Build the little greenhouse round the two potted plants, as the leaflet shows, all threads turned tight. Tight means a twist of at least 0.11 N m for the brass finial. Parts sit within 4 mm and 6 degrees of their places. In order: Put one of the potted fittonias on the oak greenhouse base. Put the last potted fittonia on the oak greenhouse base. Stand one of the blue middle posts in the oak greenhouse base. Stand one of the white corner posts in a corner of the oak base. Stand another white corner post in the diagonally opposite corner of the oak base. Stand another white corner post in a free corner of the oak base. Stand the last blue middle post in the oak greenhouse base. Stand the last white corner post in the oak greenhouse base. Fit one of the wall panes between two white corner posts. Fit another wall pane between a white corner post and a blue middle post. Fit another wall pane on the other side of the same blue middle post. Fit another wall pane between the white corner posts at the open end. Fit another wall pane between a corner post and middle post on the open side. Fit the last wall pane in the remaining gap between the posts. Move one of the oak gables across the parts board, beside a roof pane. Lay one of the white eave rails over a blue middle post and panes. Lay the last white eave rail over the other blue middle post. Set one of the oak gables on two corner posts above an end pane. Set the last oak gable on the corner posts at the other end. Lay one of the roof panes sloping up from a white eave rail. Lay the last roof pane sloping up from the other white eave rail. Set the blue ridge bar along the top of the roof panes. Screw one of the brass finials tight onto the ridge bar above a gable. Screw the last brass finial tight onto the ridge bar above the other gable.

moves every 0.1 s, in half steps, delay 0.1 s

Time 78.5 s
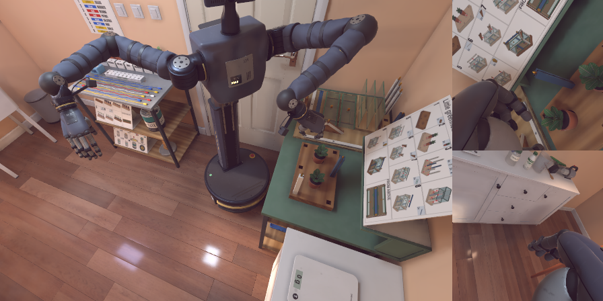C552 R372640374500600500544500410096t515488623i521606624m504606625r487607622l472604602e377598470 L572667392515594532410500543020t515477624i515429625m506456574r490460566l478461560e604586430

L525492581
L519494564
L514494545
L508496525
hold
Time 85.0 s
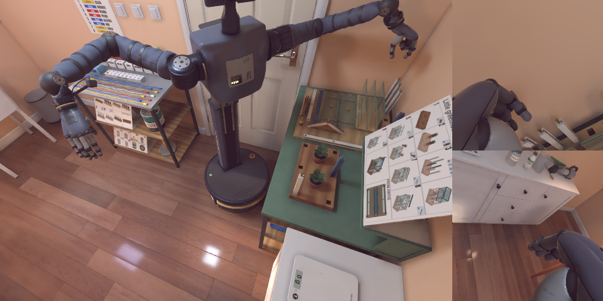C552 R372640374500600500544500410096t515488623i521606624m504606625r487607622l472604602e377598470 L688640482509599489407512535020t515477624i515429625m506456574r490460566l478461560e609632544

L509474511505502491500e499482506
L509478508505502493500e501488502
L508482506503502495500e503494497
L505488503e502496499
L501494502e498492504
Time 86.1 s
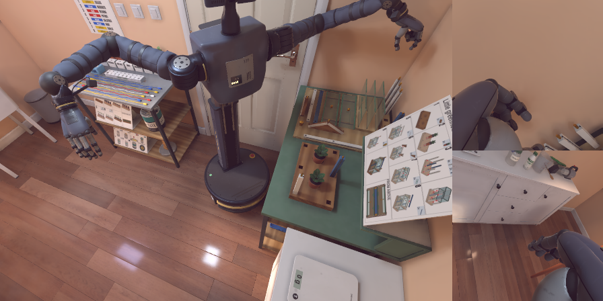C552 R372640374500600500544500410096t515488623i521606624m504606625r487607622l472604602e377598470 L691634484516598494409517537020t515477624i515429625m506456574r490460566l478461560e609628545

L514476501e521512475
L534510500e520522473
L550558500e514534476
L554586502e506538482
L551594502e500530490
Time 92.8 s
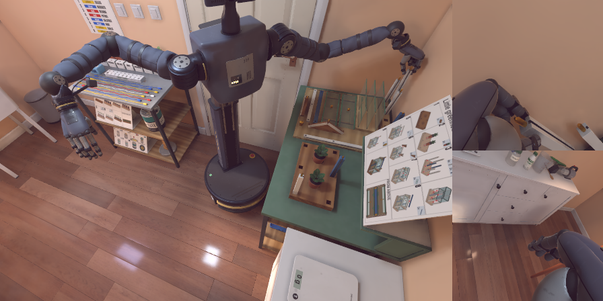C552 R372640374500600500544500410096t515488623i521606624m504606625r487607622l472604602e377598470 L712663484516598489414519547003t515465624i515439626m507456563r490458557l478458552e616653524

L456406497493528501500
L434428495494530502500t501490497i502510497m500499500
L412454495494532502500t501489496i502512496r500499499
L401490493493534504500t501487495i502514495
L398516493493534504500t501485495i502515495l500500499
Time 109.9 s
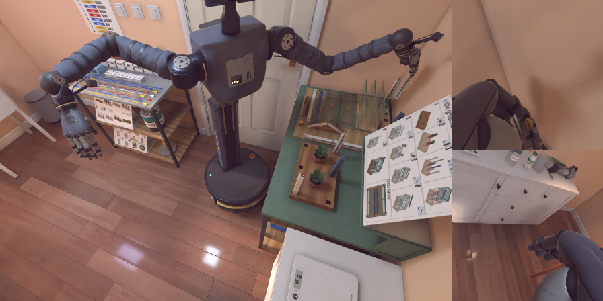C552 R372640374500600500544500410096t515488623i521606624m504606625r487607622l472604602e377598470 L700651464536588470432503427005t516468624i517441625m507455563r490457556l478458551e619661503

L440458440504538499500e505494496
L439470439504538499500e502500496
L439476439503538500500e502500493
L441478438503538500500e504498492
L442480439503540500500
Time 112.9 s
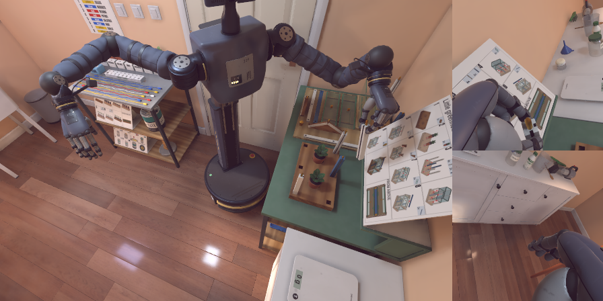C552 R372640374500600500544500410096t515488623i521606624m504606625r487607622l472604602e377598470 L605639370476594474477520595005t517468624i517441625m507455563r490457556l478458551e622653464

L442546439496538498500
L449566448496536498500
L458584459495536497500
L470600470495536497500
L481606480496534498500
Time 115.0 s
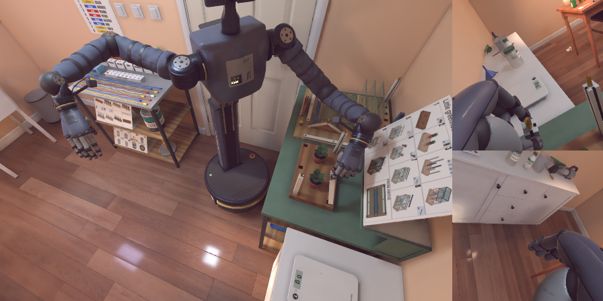C552 R372640374500600500544500410096t515488623i521606624m504606625r487607622l472604602e377598470 L588682353472595485540526588005t517468624i517441625m507455563r490457556l478458551e608668456

L497514503
L496508508
L496500511
L496498514
L498500507503500500500
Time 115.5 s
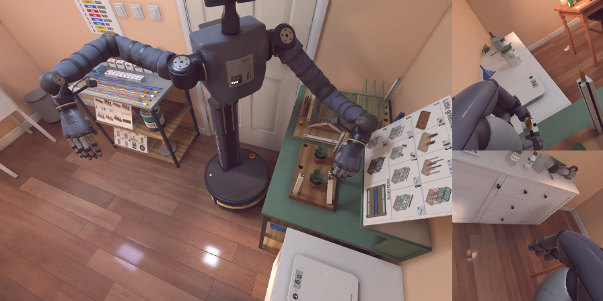C552 R372640374500600500544500410096t515488623i521606624m504606625r487607622l472604602e377598470 L587685355472595485540526588005t517468624i517441625m507455563r490457556l478458551e608669457

L503500495507500502500
L508498481514500507500
L511498470520500509500
L515498464525500511500
L515500462525500511500
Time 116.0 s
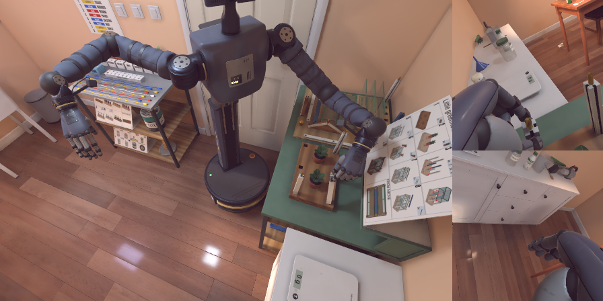C552 R372640374500600500544500410096t515488623i521606624m504606625r487607622l472604602e377598470 L589685353468594494539519590005t517468624i517441625m507455563r490457556l478458551e607666451

L514502467522500508500
L509502477515500506500
L505500488508500504500
hold
L502498499
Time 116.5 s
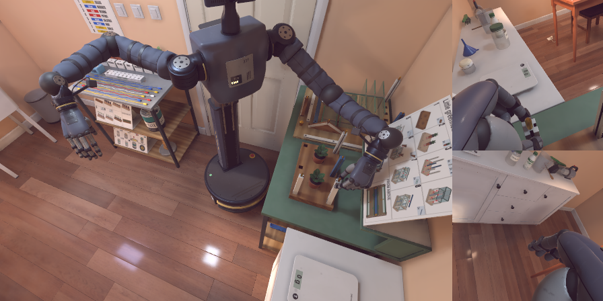C552 R372640373500600500544500410096t515488623i521606624m504606625r487607622l472604602e377598470 L591685346461591510539506592005t517468624i517441625m507455563r490457556l478458551e604657438

hold
hold
L502502493503500500500
L505506488507500502500
L507510484510500502500
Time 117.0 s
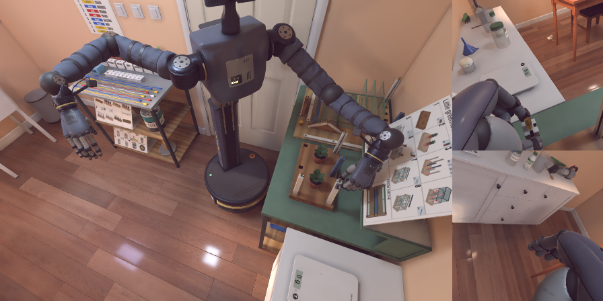C552 R372640374500600500544500410096t515488623i521606624m504606625r487607622l472604602e377598470 L592685345461591511539506592005t517468624i517441625m507455563r490457556l478458551e604656436

L506514485508500504500
L504518492
L503520497
L503512500502500499500
hold
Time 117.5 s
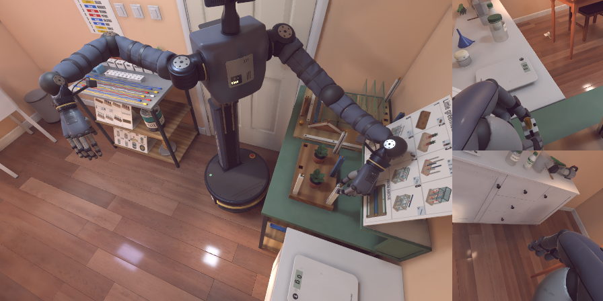C552 R372640374500600500544500410096t515488623i521606624m504606625r487607622l472604602e377598470 L593689342458590516539502592005t517468624i517441625m507455563r490457556l478458551e601652431

hold
hold
Lt501491497i500508497
Lt499500500i500501500
Lt500502500i500499500
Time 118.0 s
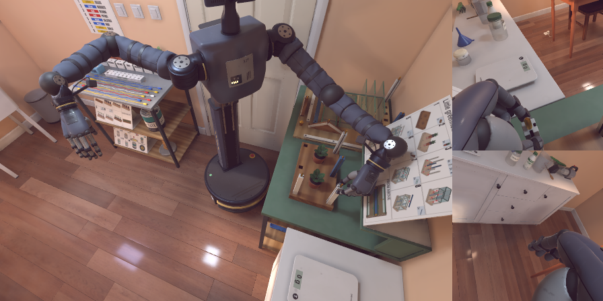C552 R372640374500600500544500410096t515488623i521606624m504606625r487607622l472604602e377598470 L593689342459590516539501592006t517468624i516440625m507455563r490457556l478458551e601651430

Lt500503500i500498500
Lt500503500i500496500
Lt500507500i500491500m500500502r500501502l500501501
Lt499506500i499492500m500503504r501504503l501503503
Lt499504500m500502508r500501505l500501504
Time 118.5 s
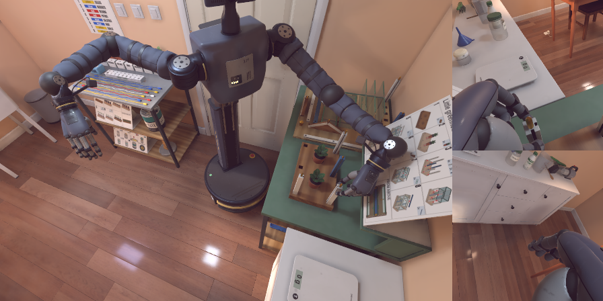C552 R372640374500600500544500410096t515488623i521606624m504606625r487607622l472604602e377598470 L593690342459590516539501592015t517474624i516433626m507455564r490458556l478459551e601651430

Lt499501500m500501507r500501504l501501503
Lt499500500m499499506r500500507l500499504
L500488500m499499504r500501505l501501504
L500468500r500500504l501501504
L500444500
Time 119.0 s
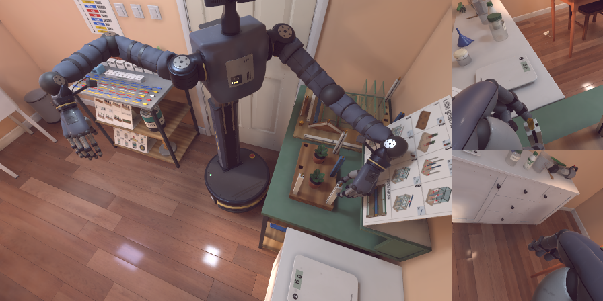C552 R372640373500600500544500410096t515488623i521606624m504606625r487607622l472604602e377598470 L593688342459590517539501592019t515477624i515430626m506457573r490460565l478461558e601651430

L500426503499500498500r500500501
L510420518497500497500
L524422542496500493500
L539438569495500488500
L549462587494500487500
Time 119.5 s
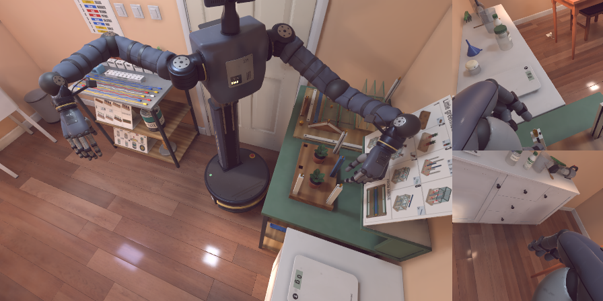C552 R372640373500600500544500410096t515488623i521606624m504606625r487607622l472604602e377598470 L596669348463592514539501592019t515477624i515429626m506457574r490460566l479461559e607648434

L555484595494500487500
L556494596496500485500
L553500596496500485500
L555500595494500484500
L559500594494500484500
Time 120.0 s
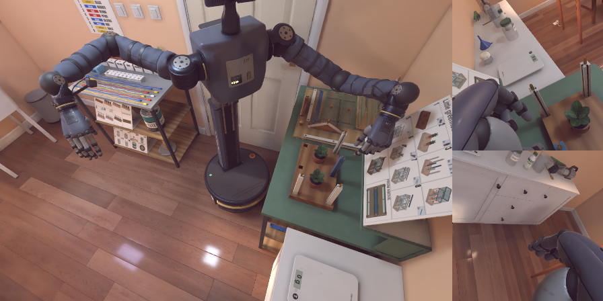C552 R372640374500600500544500410096t515488623i521606624m504606625r487607622l472604602e377598470 L610665371475596509538501592019t515477624i515429626m506457574r490460566l479461559e619653457

L562500591493500482500e530490599
L565500589493500482500
L570500585495500481500
L575502578495500481500
L578502576493500482500
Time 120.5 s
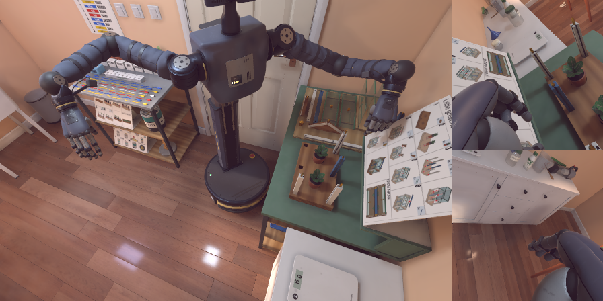C552 R372640374500600500544500410096t515488623i521606624m504606625r487607622l472604602e377598470 L630665397494600502538501593019t515477624i515429626m506457574r490460566l479461559e626651484

L583500572493500482500
L587500568495500481500
L589500564493500479500
L591502557493500482500
L593502553493500482500
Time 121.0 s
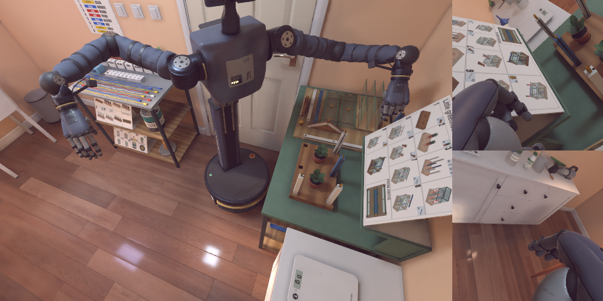C552 R372640374500600500544500410096t515488623i521606624m504606625r487607622l472604602e377598470 L654665415512599494538501593019t515477624i515429626m506457574r490460566l479461559e628644503

L595500552494500484500
L596502550494498484500
L598504549494498484500
L594512547496500485500
L588522544497500487500
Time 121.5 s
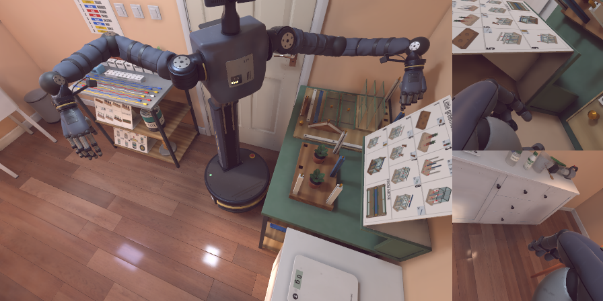C552 R372640374500600500544500410096t515488623i521606624m504606625r487607622l472604602e377598470 L680666428526596489537501593019t515477624i515429626m506457574r490460566l479461559e628640509

L566534533497500490500
L535540518499500493500
L511534507
hold
hold
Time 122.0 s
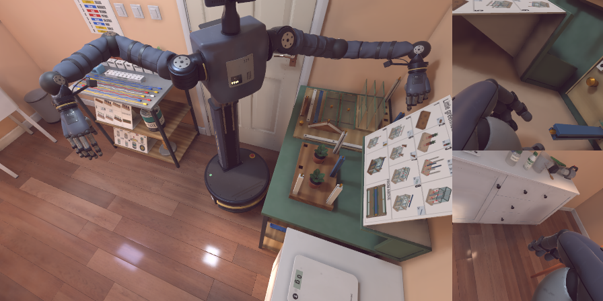C552 R372640374500600500544500410096t515488623i521606624m504606625r487607622l472604602e377598470 L692674434531594487538500593019t515477624i515429626m506457574r490460566l479461559e627642507

L500500500
hold
L502512499
L502530496
L500544497
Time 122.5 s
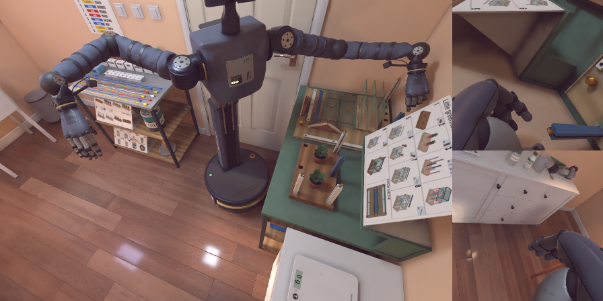C552 R372640374500600500544500410096t515488623i521606624m504606625r487607622l472604602e377598470 L692676434532594487538500593019t515477624i515429626m506457574r490460566l479461559e627643506

L500552497
L499552498
L500546500
L500532500
L500514500
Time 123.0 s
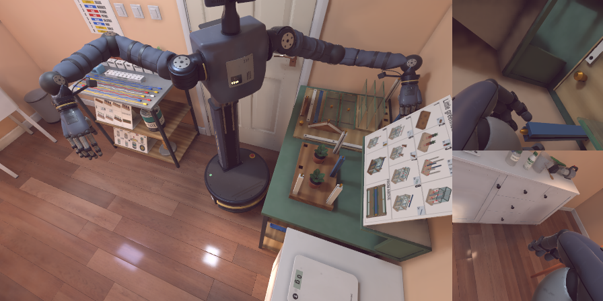C552 R372640374500600500544500410096t515488623i521606624m504606625r487607622l472604602e377598470 L692689433531594487538500593019t515477624i515429626m506457574r490460566l479461559e626648505

hold
hold
L500500500t500495500i500506500
hold
Lt500495500i500506500
Lt500496500i500506500
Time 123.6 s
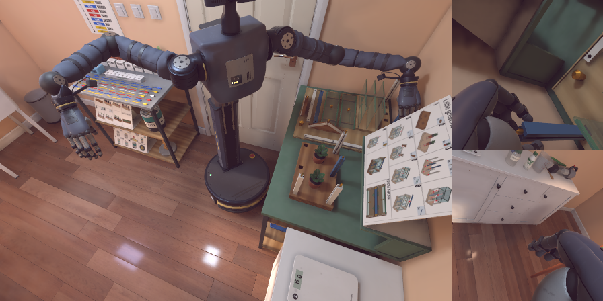C552 R372640374500600500544500410096t515488623i521606624m504606625r487607622l472604602e377598470 L693690433532594487538500593012t515473624i516434626m506457574r490460566l479461559e625649505

Lt499496500i500506500
Lt499496500i500507500
Lt500496500i501507500
Lt501494498i501507497r500500499
Lt502488496i502512495m500500497r500500497l500499498
